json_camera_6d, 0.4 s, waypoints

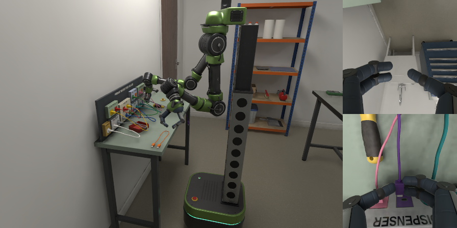R -203 -104 1916, -12 92 38, -19 35 -92, 10, tips 0 -15 129, 12 13 130, -12 12 130. L -11 71 1147, -27 94 -19, 89 17 -41, 26, tips 0 22 130, 12 -21 130, -12 -21 130. Base. Camera 1544, 0 -93 -37
{"right": {"position": [-0.203, -0.104, 1.916], "rotation": [0.974, 0.185, -0.129, -0.188, 0.349, -0.918], "gripper": 0.010, "thumb": [0.000, -0.015, 0.129], "index": [0.012, 0.013, 0.130], "middle": [-0.012, 0.012, 0.130]}, "left": {"position": [-0.011, 0.071, 1.147], "rotation": [0.356, 0.285, 0.890, 0.894, 0.174, -0.414], "gripper": 0.026, "thumb": [0.000, 0.022, 0.130], "index": [0.012, -0.021, 0.130], "middle": [-0.012, -0.021, 0.130]}, "base": [0.000, 0.000, 0.000]}

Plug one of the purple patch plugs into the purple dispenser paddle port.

{"right": {"position": [-0.220, -0.095, 1.913], "rotation": [0.974, 0.194, -0.115, -0.179, 0.352, -0.919], "gripper": 0.000, "thumb": [0.000, -0.004, 0.123], "index": [0.012, 0.004, 0.125], "middle": [-0.012, 0.004, 0.125]}, "left": {"position": [-0.011, 0.071, 1.147], "rotation": [0.356, 0.285, 0.890, 0.894, 0.174, -0.413], "gripper": 0.027, "thumb": [0.000, 0.022, 0.130], "index": [0.012, -0.021, 0.130], "middle": [-0.012, -0.022, 0.130]}, "base": [0.000, 0.000, 0.000]}
